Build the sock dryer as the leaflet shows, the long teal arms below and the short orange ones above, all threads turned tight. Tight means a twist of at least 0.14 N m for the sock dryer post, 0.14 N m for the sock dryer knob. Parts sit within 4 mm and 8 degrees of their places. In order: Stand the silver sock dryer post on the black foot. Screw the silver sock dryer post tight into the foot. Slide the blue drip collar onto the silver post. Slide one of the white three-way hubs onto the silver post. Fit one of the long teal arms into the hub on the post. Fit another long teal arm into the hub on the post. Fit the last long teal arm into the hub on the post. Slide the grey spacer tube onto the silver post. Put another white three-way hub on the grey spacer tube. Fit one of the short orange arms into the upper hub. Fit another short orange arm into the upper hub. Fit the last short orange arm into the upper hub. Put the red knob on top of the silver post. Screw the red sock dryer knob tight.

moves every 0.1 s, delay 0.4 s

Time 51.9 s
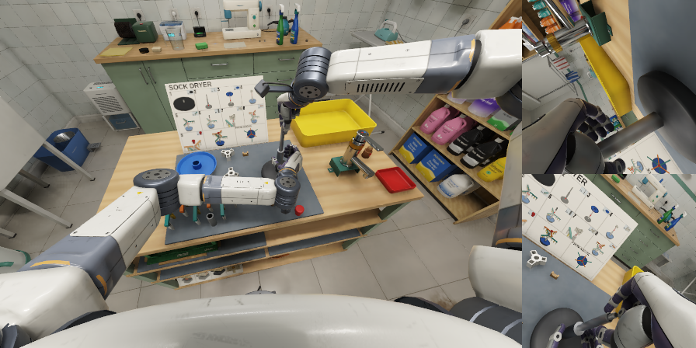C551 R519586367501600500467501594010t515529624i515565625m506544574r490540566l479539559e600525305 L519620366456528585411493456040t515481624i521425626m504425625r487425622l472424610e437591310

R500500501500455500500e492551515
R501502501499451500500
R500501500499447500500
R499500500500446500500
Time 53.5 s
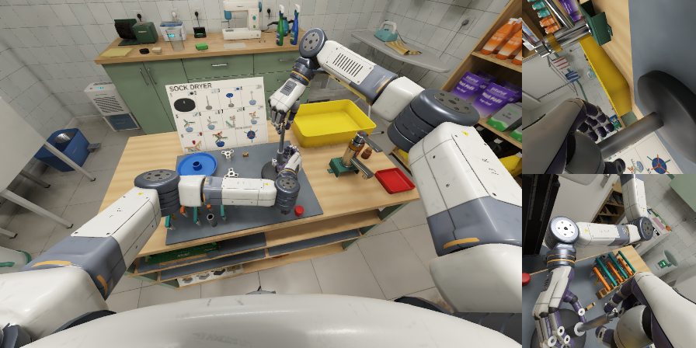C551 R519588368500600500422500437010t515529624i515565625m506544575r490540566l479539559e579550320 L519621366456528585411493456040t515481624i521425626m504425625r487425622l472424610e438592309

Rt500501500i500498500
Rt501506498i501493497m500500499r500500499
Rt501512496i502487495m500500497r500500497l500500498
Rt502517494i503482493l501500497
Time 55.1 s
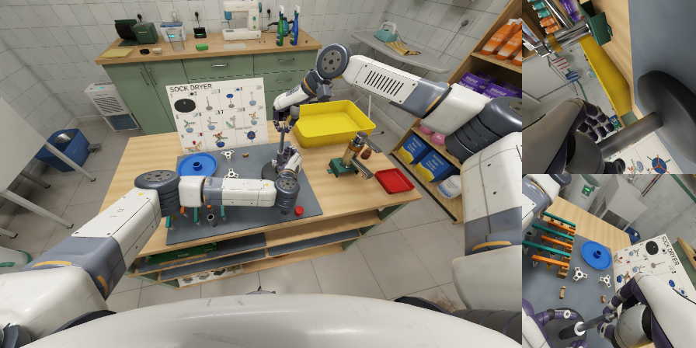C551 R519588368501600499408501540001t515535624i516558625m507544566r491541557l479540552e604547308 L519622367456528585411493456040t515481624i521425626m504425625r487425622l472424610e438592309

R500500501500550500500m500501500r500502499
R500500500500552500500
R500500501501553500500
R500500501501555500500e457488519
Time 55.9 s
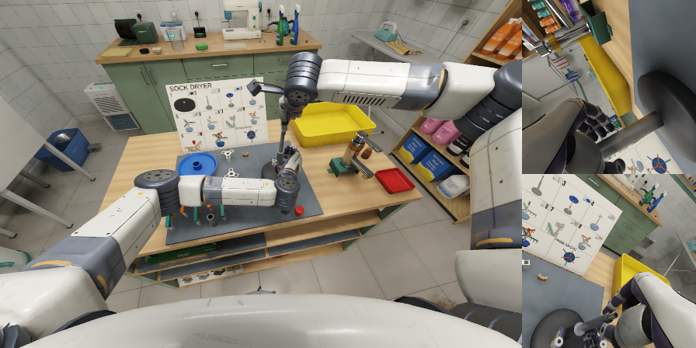C551 R519588368500600500524500597001t514535624i516558625m507545563r490543556l478541551e591534313 L519621367456528585411493456040t515481624i521425626m504425625r487425622l472424610e438592309

R500500500499555499500e446474502
R500500500500550500500e454482500
R500500500500538500500e467493500
R500500500500525500500t505517494
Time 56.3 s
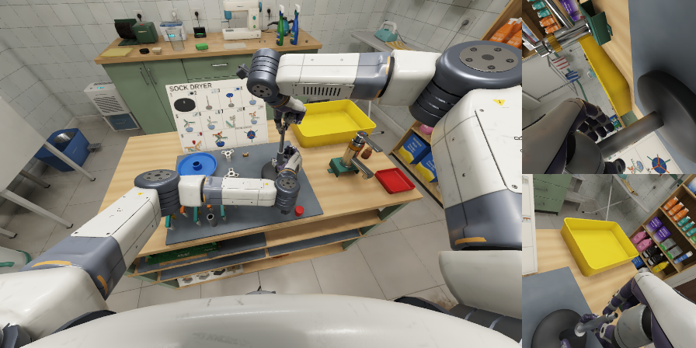C551 R519588368500600500585500553001t514535624i516558625m507545563r490543556l478541551e572529318 L519621366456528585411493456040t515481624i521425626m504425625r487425622l472424610e438592309

R500500500
hold
hold
Rt502509497i501492497
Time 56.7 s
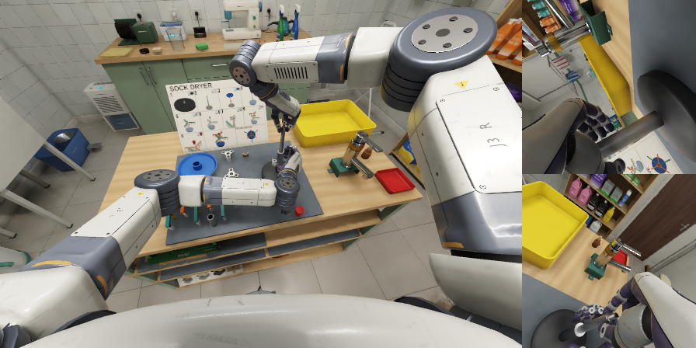C551 R519588368501600500600499499001t514535624i516558625m507545563r490543556l478541551e557525319 L519621366456528585411493456040t515481624i521425626m504425625r487425622l472424610e438592309

Rt499500500i500499500
Rt500498500i500502500
Rt500496500i499504500
Rt501495500i500505500m500500502r500499502l500499502
Ri499505500m500498506r500496504l501497503
Rt501498500i500503500m500499504r500499505l501498505
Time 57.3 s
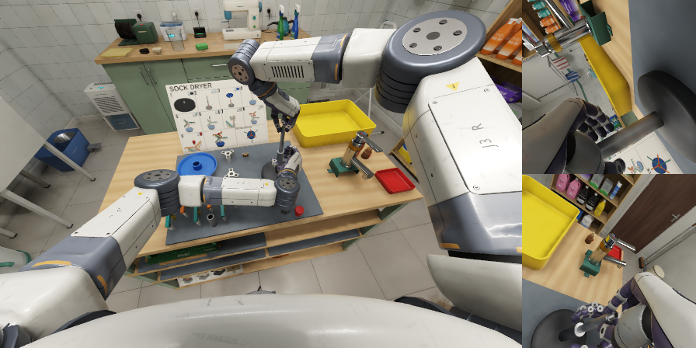C551 R519588368500600500600500497004t514533624i516560626m507545563r490543556l478541551e557526319 L519621366456528585411493456040t515481624i521425626m504425625r487425622l472424610e438592309

Rm499499507r500499503l500499503
R500500500500494500500r500501504l500500502
R500500500500484500500m500500505l500500502e509492497
R500500500500469500500m500500502r500501503
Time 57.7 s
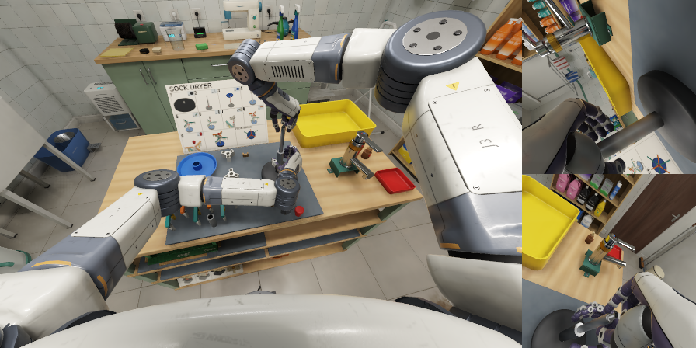C551 R519588368500600500600500497010t514529624i515565626m507544568r490540559l479539554e557526319 L519621366456528585411493456040t515481624i521425626m504425625r487425622l472424610e438592309

R501500500500455500500m500500502r500500502l501500502e531484492
R501499500500446500500
R501499500500443500500r500499501l500500502e546489487
R500500500500443501500r500499501
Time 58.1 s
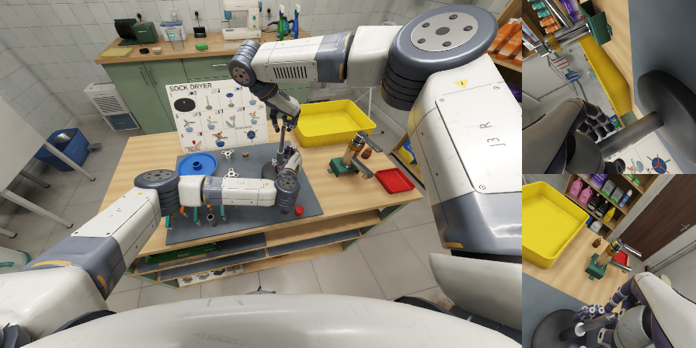C551 R519588368500600500598500520010t515529624i515565626m506544573r490541563l478539557e561523318 L519621366456529585411493456040t515481624i521425626m504425625r487425622l472424610e438592309

R500500500500442501500l500500501e552502484
R500500500500443500500r500499501
R501500499500443500500r500500501e548513483
R501500500500446501500e541514484
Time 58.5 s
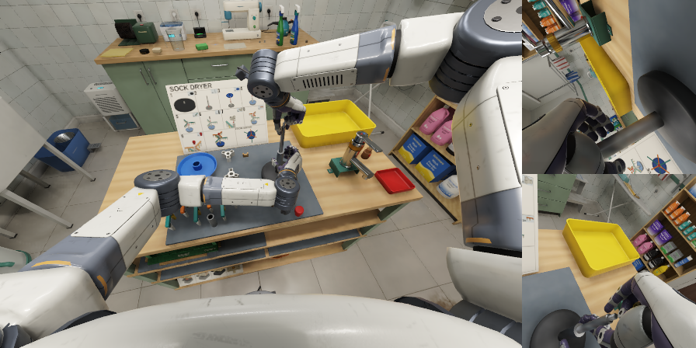C551 R519588368500600500555500583010t515529624i515565626m506543574r490541565l478539559e578519313 L519621366456528585411493456040t515481624i521425626m504425625r487425622l472424610e438592309

R501500501500452501500e530511487
R500500501500456501500
R500500501500458501500
R500500502499459501500
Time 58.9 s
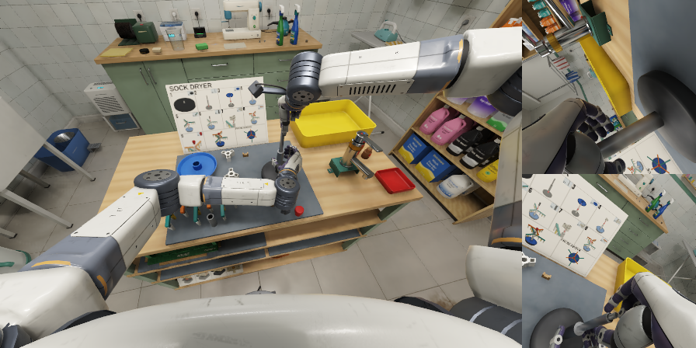C551 R519588367501600500478500598010t515529624i515565626m506543574r490540566l479539560e597523306 L519621366456528585411493456040t515481624i521425626m504425625r487425622l472424610e437592309

R500500502499459501500e506543508
R500500501500456501500e498553513
R501502500500454501500e489551515
R501501501500450500500
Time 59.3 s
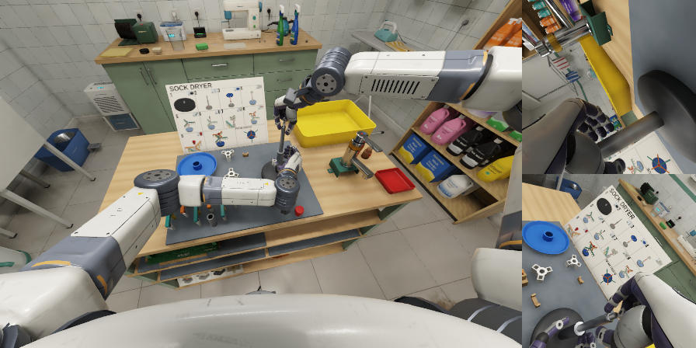C551 R519588368501600500427501568010t515529624i515565626m506543574r490540566l479539560e604530305 L519621366456528585411493456040t515481624i521425626m504425625r487425622l472424610e438592309

R500501501500446500500
R498500500500449500500
R498500499500460500500
R500500500500475499500
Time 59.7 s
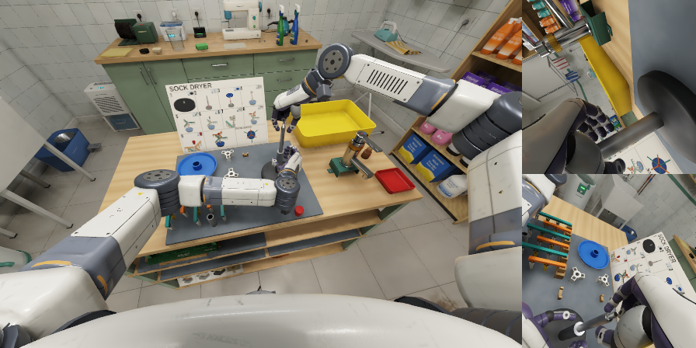C551 R519589368500600500401500510010t515529624i515565626m506543574r490540566l479539560e600549311 L519622366456528585411493456040t515481624i521425626m504425625r487425622l472424610e437592309

R501500500500488499500
hold
hold
hold
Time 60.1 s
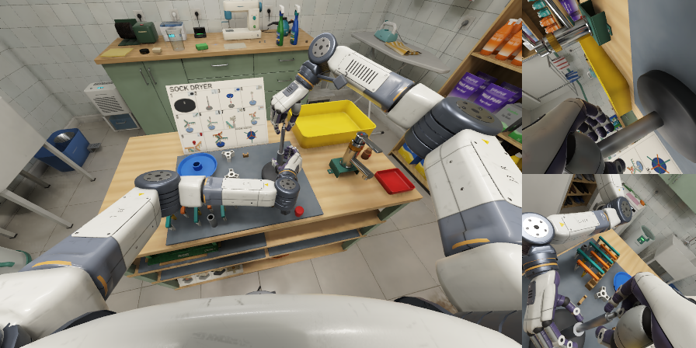C551 R519589368499600500411499455010t515529624i515565626m506543574r490540566l479539560e586552317 L519622366456529585411493456040t515481624i521425626m504425625r487425622l472424610e438592309

Rt500505500i500495500
hold
Ri500494500
Rt500504500i500494500
Rt500504500i500499500
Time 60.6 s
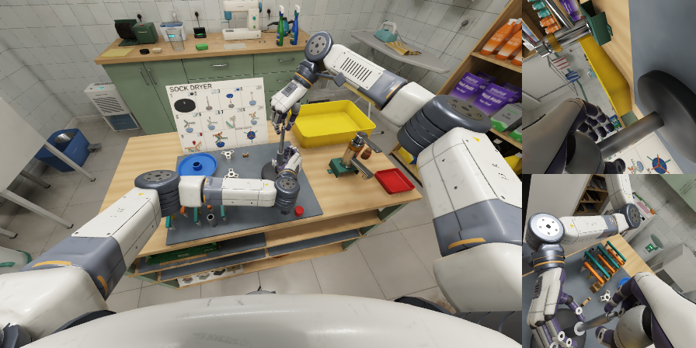C551 R519589368500600500412500452009t515530624i515565626m506543574r490540566l479539560e585552318 L519622366456528585411493456040t515481624i521425626m504425625r487425622l472424610e438592309

R500500500t500501500i500497499
Rt501506498i502491497m500500499r500500499l500500499
Rt502512496i503484495m500500497r500500497l501500497
R500500500500503500500t502517494i504481493
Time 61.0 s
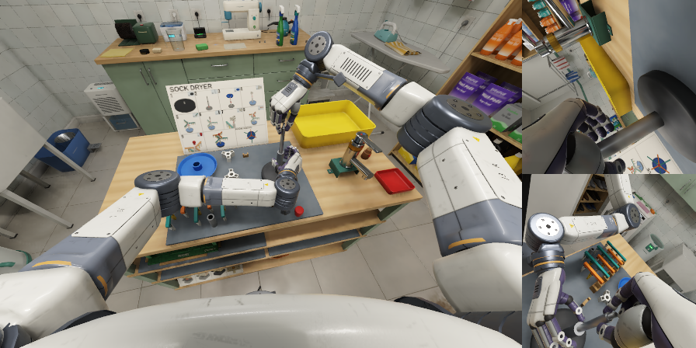C551 R519588368500600500412500452003t515534625i515560626m506543574r490540566l479539560e585552318 L519622366456528585411493456040t515481624i521425626m504425625r487425622l472424610e438592309

R501500500500513500500m500500497r500500497l501501497e513497494
R501500500500525500500t501517494i502482493m500500497r500500497l501500497
R502500499500540500500m500500497r500500497l500500498
R501500499500550500500t503517494m500500497r500500497l500500498e541493479
R501500500500553501500e537481478
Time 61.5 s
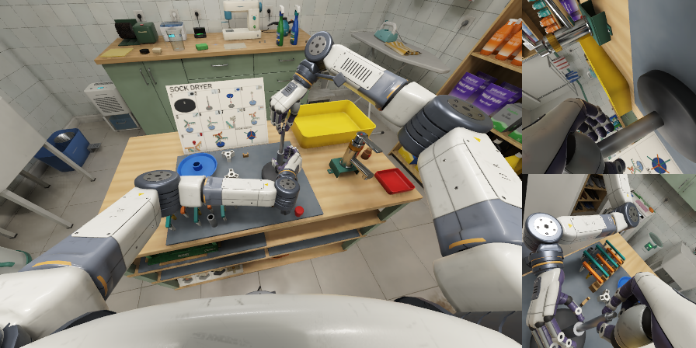C551 R519588368500600500409500458001t515535624i519558626m506544571r490540563l479539557e587551317 L519622366456529585411493456040t515481624i521425626m504425625r487425622l472424610e438592309

R501500501501550501500t506516494m500500497r500501497l500501498
R501500501501548501500
R500500500500546500500m500500497l500501498
R500500500500545500500t506517494m500501497r499501498e499472496
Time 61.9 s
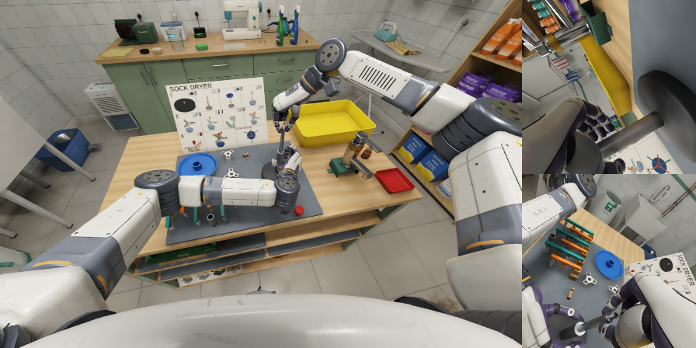C551 R519588368501600499402501520001t513535624i517558626m506544567r491540560l479539554e601547310 L519621367456528585411493456040t515481624i521425626m504425625r487425622l472424610e437592309

R500500500500544500500
R500500500501545500500e486476504
R500500500500548500500r500502499l500501499
R500500500500552500500e467482514
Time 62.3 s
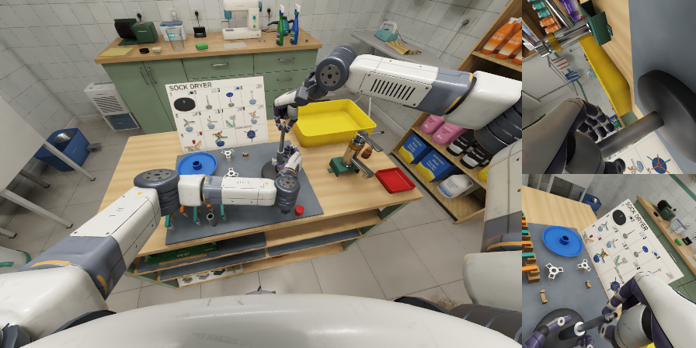C551 R519588368500600499435501576001t514535624i517558626m506544564r490541557l479541552e605537306 L519621366456528585411493456040t515481624i521425626m504425625r487425622l472424610e438592309

R499500500500557500500
R499500500500558500500e451488519
R499500501500558499500
R500500501499558499500
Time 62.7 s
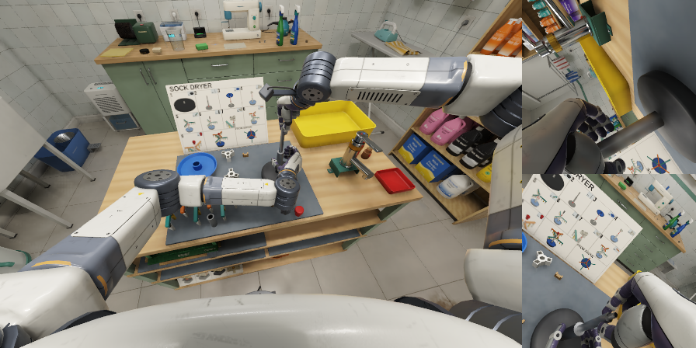C551 R519588368500600500496500600001t514535624i517558626m506545563r490543556l478541551e596529309 L519621366456528585411493456040t515481624i521425626m504425625r487425622l472424610e438592309

R499500500499558499500e446497512
R499500500499558500500e448494507
R499500500500553500500t507518494i502484494e453494504
R499500500499542500500e464498502
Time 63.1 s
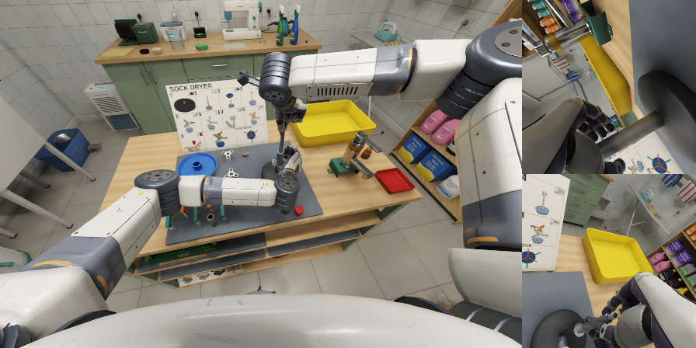C551 R519588368500600500570500571001t514534624i517557626m506545563r490543556l478542551e577527317 L519621367456528585411494456040t515481624i521425626m504425625r487425622l472424610e438592309

R499500501499527500500
hold
hold
R500500500t509518494e498496499
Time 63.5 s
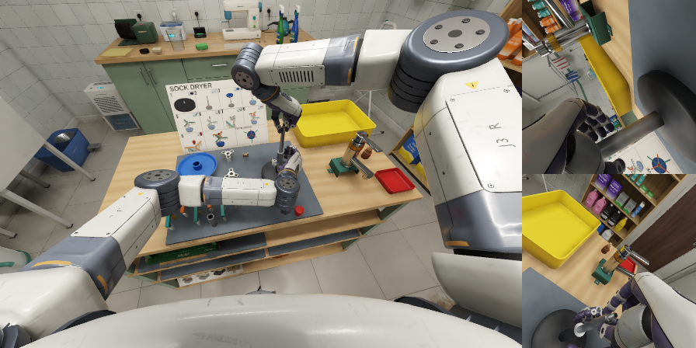C551 R519588368501600501600499508001t514535624i517558626m506545563r490543556l478542551e560525319 L519621366456528585411493456040t515481624i521425626m504425625r487425622l472424610e438592309

Re499497499
hold
Rt507514496i501488496 Lt500494500i500505500m500505500r500505500l500504500
Rt502505499i500496499
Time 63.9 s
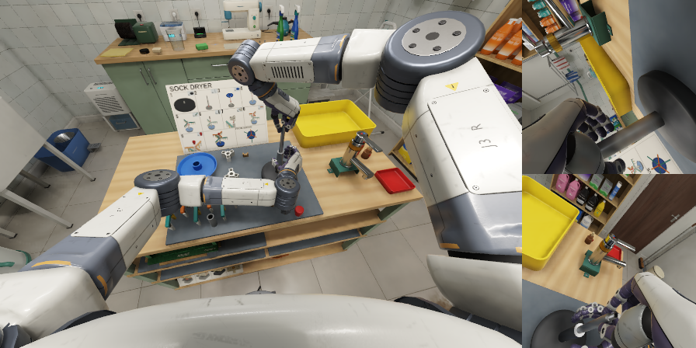C551 R519588368501600500600499497001t513534624i517557626m506545563r490543556l478542551e557525319 L519621366456528585411493456040t515481624i521425626m504425625r487425622l472424610e438592309

Rt500499500i500501500 Li500505500m500505500r500505500
Rt500497500i500503500 Lt500495500i500506500m500505500r500505500l500505500
Rt501495500i500505500 Lt500496500i500505500m500505500r500505500
Rt502491500i499510499m500499505r500498504l500499503 Lt500496500i500506500m500505500r500505500l500505500
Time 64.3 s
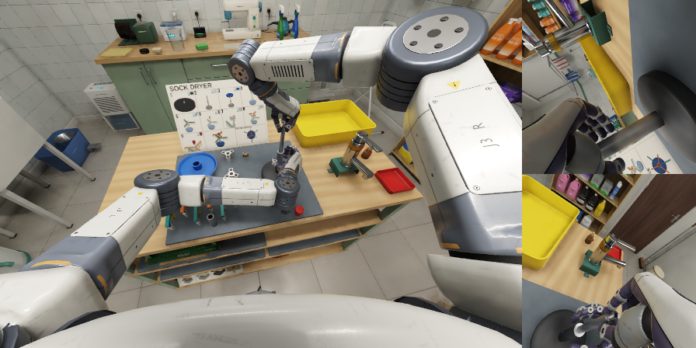C551 R519588368501600500600499497002t513534624i516558626m506545563r490543556l478542551e557525319 L519621366456528585411493456033t515477625i521429626m504429625r487429622l472427610e438592309

Rt502495500i499507499m500499504r500499503 Lt500496500i500501500m500505500r500505500l501506500
Ri499504500m500499508r500498507l501498506 Lt499500500m500503500r500505500l501506500
Rr500499504l501499503 Lt501486496i500509497m501504498r500505500l500506500
Rm500501504r500500504 Lt503472489i500517494m501507496r501504499
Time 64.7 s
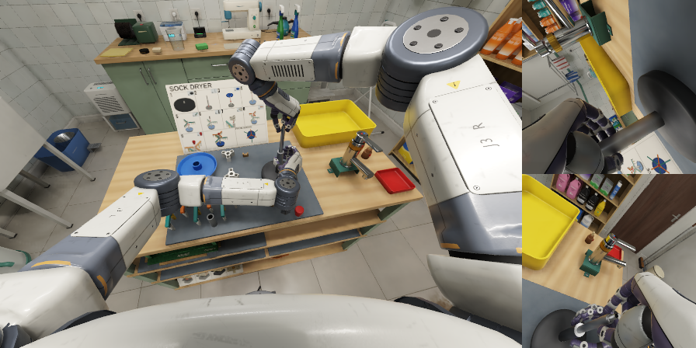C551 R519588368500600500600500497010t513528624i516563626m506544564r490543556l478541551e557525319 L519621366456528585411493456023t515472625i521434626m504435626r487435622l472432610e438592309

Rm500500502r500500502l500500502 Lt505462482i499522492m501510495r501506498
Rm500500502r500500502 L499500499500504500500t504464483r501507497
Rr500500502 L499500499500508500500t504464483i499522492m500511496
Rm500500502r500500502l500500502 L499500499500510500500
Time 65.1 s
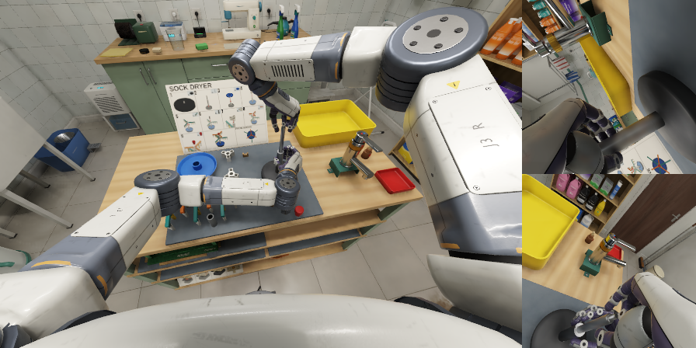C551 R519588368500600500600500497014t515526624i515568626m506543571r490541563l479540556e557525319 L519621367456528585411493456019t515470624i521435625m504436625r487438622l472439610e438592309

Rr500499501 L499500499500510500500t504465483
Rr500499501 L499500499500511499500
L499500499500511499500
L499500499500511500500
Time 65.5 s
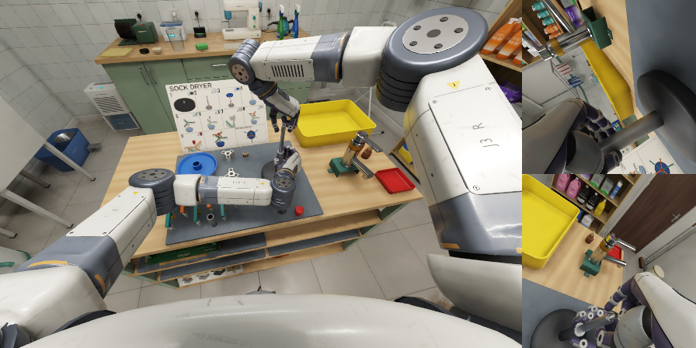C551 R519588368500600500600500497014t515526624i515568626m507543573r490541565l478539558e557525319 L519621366463528589407493464018t516469624i520435625m504436625r488438622l472439610e433591309

L499500499500510500500
L499500499500508500500
L500500499500505499500
L500500499500504499500
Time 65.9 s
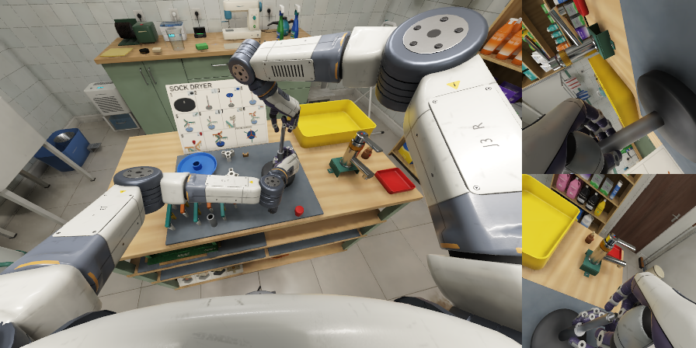C551 R519588368500600500600500497014t515526624i515568626m507543574r490540566l478539559e557525319 L519621366477529593403493478018t516468624i520435626m504436626r488438622l472439610e426588309

L500500499500504499500
R500500500 L500500499501504500500
L500500499501504500500
L500500499500504500500t503466484i500524491m501512494
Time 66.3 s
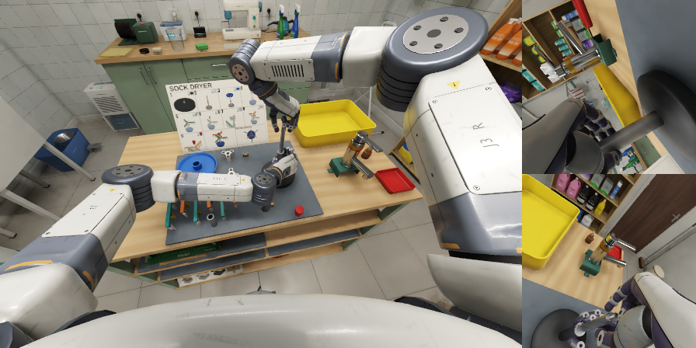C551 R519588368500600500600500497014t515526624i515568626m507543574r490540566l478539559e557525319 L519621366484529594401493486018t516468624i520434626m504436626r488438622l472439610e422587309

L500500499500504499500e493495500
L500500499500504499500
L500500499500505500500
L500500499500505500500
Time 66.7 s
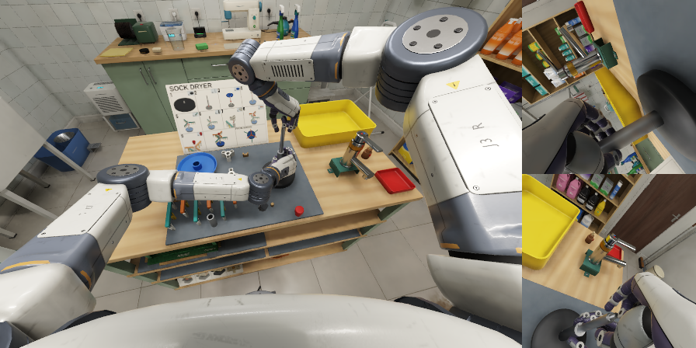C551 R519588368500600500600500497014t515526624i515568626m507543574r490540566l478539559e557525318 L519621366489529595401493490018t516468624i520434626m504436626r487438622l472439610e420586309

L500500498501504500500
L500500498501504500500
L500500498500504500500
L500500498500504499500
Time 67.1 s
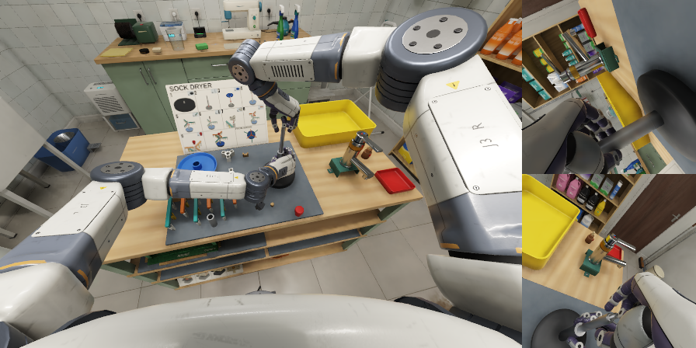C551 R519588368500600500600500497014t515526624i515568626m507543574r490540566l478539559e557525319 L519621367494529595400493496018t516468624i520434626m504436626r487438622l472439610e418584309

L500500500500499500500
Rm499501500
hold
hold
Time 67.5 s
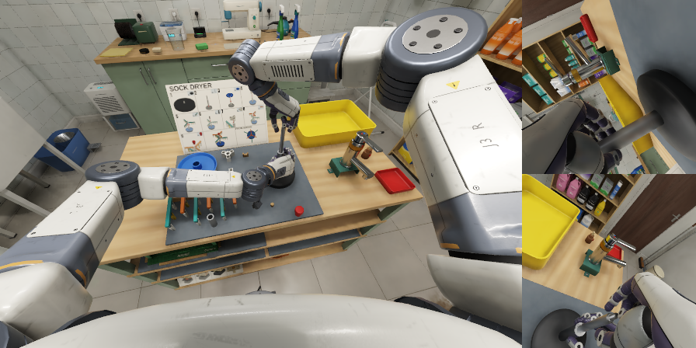C551 R519588368500600500600500497014t515526624i515568626m507543574r490540566l478539559e557525318 L518621366498529596400493500018t516468624i520434626m504436626r487438622l472439610e417583309

Lt502467485
L500500499501502500500
Rm501500500 L499500499501506500500
L498500499500509500500
L498500499500511500500
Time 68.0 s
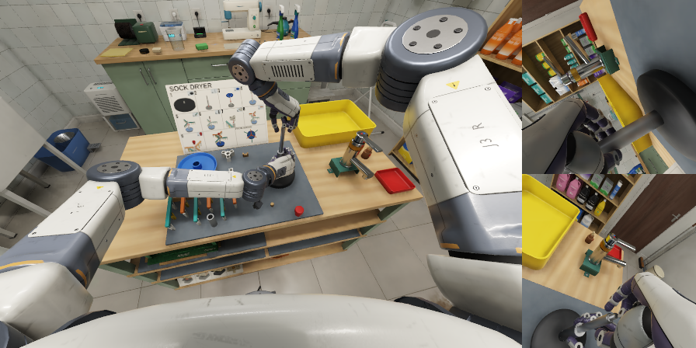C551 R519588368500600500600500497015t515526624i515568626m506544574r490540566l478539559e557525319 L518621367496529596400493498018t516468624i520434626m504436626r488438622l472439610e418584309

L498500499500512500500
L498500499500512499500
L498500499500511499500
L498500499500511500500
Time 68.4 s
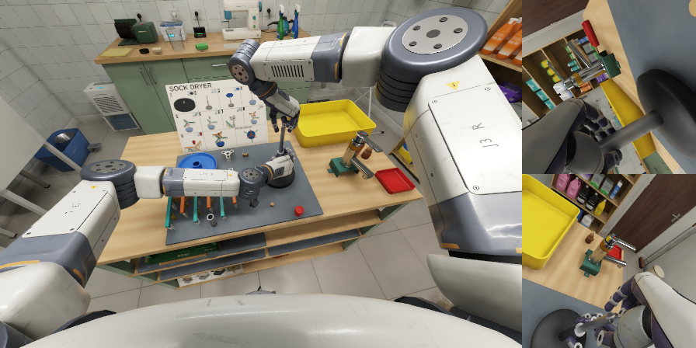C551 R519588368500600500600500497015t515526624i515568626m507544574r490540566l478539559e557525318 L518621367505529596401492507018t516468623i520434626m504436626r487438622l472439610e414582308

L499500499500510500500
hold
L500500498t501469486m500513494r501508496
hold
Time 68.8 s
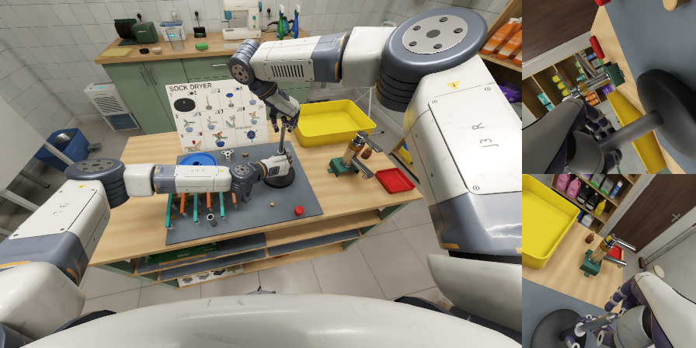C551 R519588368500600500600500497015t515526624i515568626m507544574r490540566l478539559e557525318 L518621367519529594403492522018t516467623i520434626m504436626r487438622l472439610e410579307

L500500498501502500500
hold
hold
L500500500500500500500
hold
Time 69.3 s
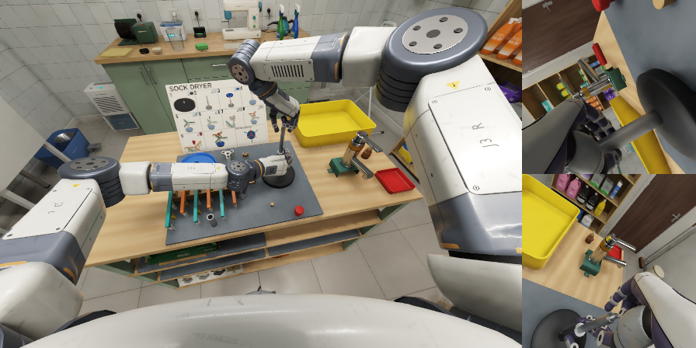C551 R519588368500600500600500497015t515526624i515568626m507544574r490540566l478539559e556525318 L518621367523529593404492526017t516467623i520434626m503436626r488438622l472439610e409579307

Lt500470487
hold
Lt500471488i500524491r501507497
L500500499t499486496i500512497m501506498r500503499
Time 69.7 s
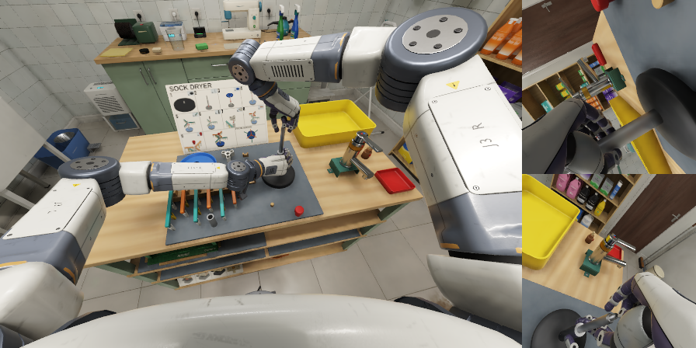C551 R519588368500600500600500497015t515526624i515568626m507544574r490540566l478539559e556525319 L518621367522529593404492525017t516467623i520433626m503436626r488438622l472439610e409578308

L500500498500502499500t500501500i499500500m500499500r500499500
Lt500502500i499498500m500497500r500497500l500497500
Lt500503500i500496500m500496500r500496500l500495500
Lt500511500i501489499m500489499r501492499l500487500
Lt499516500i501489499m500489499r500489500l499484500
Lt499512500i501494499r500489500l500487499
Lt499505501l501493499
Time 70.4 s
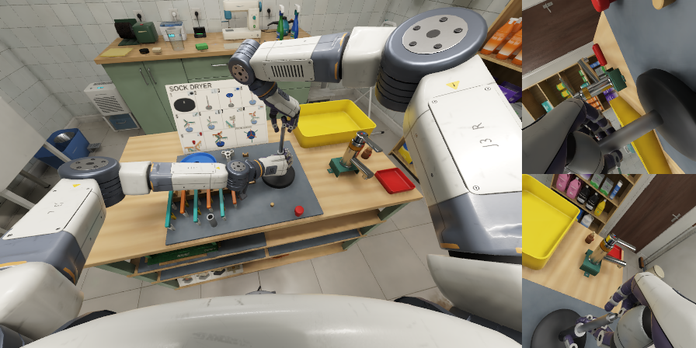C551 R519588368500600500600500497015t515526624i515568626m507544574r490540566l478539559e557525318 L518621367523529593404492527023t516470624i520432626m503434626r487435622l472438610e409579307

Li500501500m501500500
hold
hold
hold
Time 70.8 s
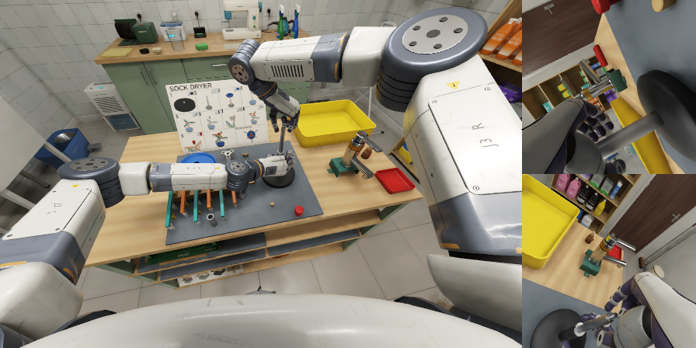C551 R519588368500600500600500497015t515526624i515568626m507544574r490540566l478539559e556525319 L518621367524529593404492527047t515484624i521422625m503422625r488424622l472422609e408579307

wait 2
R500494500 L498498494
R500486500 L496496485
R500477501500498500500 L489494476497497501500
R501470504500496500500e497479492 L480493468492492502500
R505472513500488500500e498477491 L470493465486485502500
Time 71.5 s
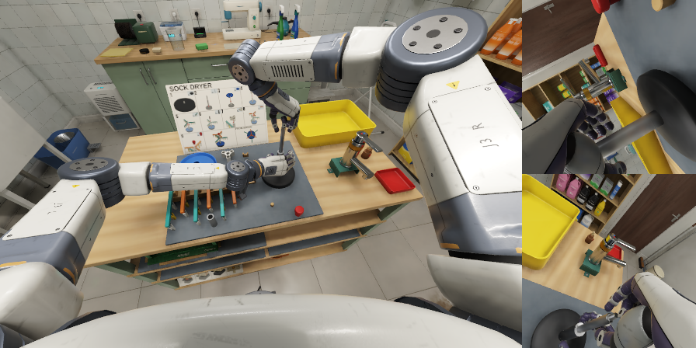C551 R519588368500600500600500497015t515526624i515568626m507544574r490540566l478539559e557525318 L518621367524529593404492527046t515484625i521422625m504423625r488422622l473420609e408579307

R508481524500478500500e504484493 L461495466480479502500
R511490532500470500500e513493496 L457497474477475501500
R513494536500466500500e522501499 L457499484475474500500
R515496531501465500500e529501499 L460500497475474497500
